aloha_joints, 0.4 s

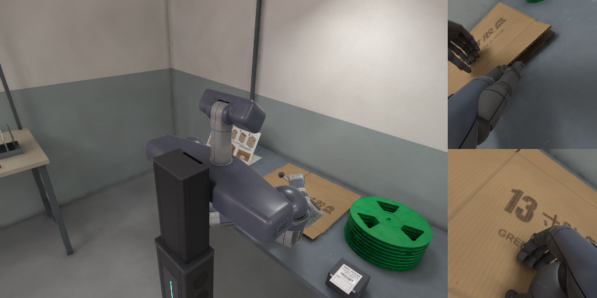R joints -16 64 -59 23 35 -50 48, 658 74 32, -12 14 -98, 99 -2 -12, 41, tips 15 18 124, 21 76 125, 4 73 124, -13 76 121, -28 78 110. L joints -19 -2 -22 97 -25 -61 38, 410 3 -2, 9 -1 -100, -99 13 -9, 27, tips 56 -104 74, 27 -144 97, 5 -149 108, -17 -144 99, -40 -123 85. Torso joints 523. Base. Camera -466 -520 996, 62 63 -46, 72 -69 2
[-0.325, -0.035, -0.379, 1.701, -0.444, -1.062, 0.668, 0.28, 0.056, -0.104, 0.074, 0.027, -0.144, 0.097, 0.005, -0.149, 0.108, -0.017, -0.144, 0.099, -0.040, -0.123, 0.085, -0.283, 1.115, -1.024, 0.397, 0.616, -0.869, 0.834, 0.43, 0.015, 0.018, 0.124, 0.021, 0.076, 0.125, 0.004, 0.073, 0.124, -0.013, 0.076, 0.121, -0.028, 0.078, 0.110, 0.523, 0.000, 0.000, 0.000]

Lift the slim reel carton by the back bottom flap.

[-0.328, -0.084, -0.382, 1.691, -0.646, -0.878, 0.805, 0.31, 0.056, -0.104, 0.074, 0.027, -0.143, 0.097, 0.003, -0.156, 0.098, -0.018, -0.145, 0.097, -0.040, -0.123, 0.085, -0.296, 1.113, -1.012, 0.358, 0.640, -0.855, 0.808, 0.49, 0.015, 0.018, 0.124, 0.021, 0.075, 0.125, 0.004, 0.084, 0.129, -0.013, 0.080, 0.122, -0.028, 0.078, 0.110, 0.523, 0.000, 0.000, 0.000]
